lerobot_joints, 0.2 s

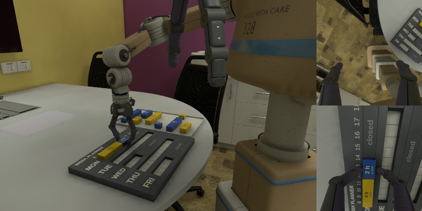R joints 75 29 -102 68 -66 -6 -12, 430 -295 39, 0 0 -100, -78 62 0, 32, tips 0 -24 146, 0 25 147. L joints 128 25 -103 107 -84 33 -100, 359 198 369, 0 0 -100, 0 -100 0, 126, tips 0 75 146, 0 -74 147. Torso joints 545. Base. Camera 454 455 399, -20 -93 -30, -98 21 -1
{"right_j1.pos": 74.5, "right_j2.pos": 29.5, "right_j3.pos": -101.7, "right_j4.pos": 68.4, "right_j5.pos": -66.5, "right_j6.pos": -6.2, "right_j7.pos": -12.3, "right_grip.pos": 25, "right_thumb_x.pos": 0.0, "right_thumb_y.pos": -24.1, "right_thumb_z.pos": 146.0, "right_index_x.pos": 0.0, "right_index_y.pos": 24.5, "right_index_z.pos": 146.8, "left_j1.pos": 127.6, "left_j2.pos": 25.2, "left_j3.pos": -103.0, "left_j4.pos": 107.0, "left_j5.pos": -83.6, "left_j6.pos": 32.7, "left_j7.pos": -100.1, "left_grip.pos": 100, "left_thumb_x.pos": 0.0, "left_thumb_y.pos": 74.6, "left_thumb_z.pos": 146.0, "left_index_x.pos": 0.0, "left_index_y.pos": -74.0, "left_index_z.pos": 146.6, "t1.pos": 545.0, "forward.pos": 0.0, "left.pos": 0.0, "turn_left.pos": 0.0}

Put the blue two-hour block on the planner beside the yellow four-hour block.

{"right_j1.pos": 75.8, "right_j2.pos": 31.5, "right_j3.pos": -100.8, "right_j4.pos": 72.3, "right_j5.pos": -68.3, "right_j6.pos": -6.7, "right_j7.pos": -10.8, "right_grip.pos": 28, "right_thumb_x.pos": 0.0, "right_thumb_y.pos": -25.5, "right_thumb_z.pos": 146.1, "right_index_x.pos": 0.0, "right_index_y.pos": 25.5, "right_index_z.pos": 146.8, "left_j1.pos": 127.6, "left_j2.pos": 25.2, "left_j3.pos": -102.9, "left_j4.pos": 107.1, "left_j5.pos": -83.6, "left_j6.pos": 32.7, "left_j7.pos": -100.1, "left_grip.pos": 100, "left_thumb_x.pos": 0.0, "left_thumb_y.pos": 74.6, "left_thumb_z.pos": 146.0, "left_index_x.pos": 0.0, "left_index_y.pos": -74.0, "left_index_z.pos": 146.6, "t1.pos": 545.0, "forward.pos": 0.0, "left.pos": 0.0, "turn_left.pos": 0.0}
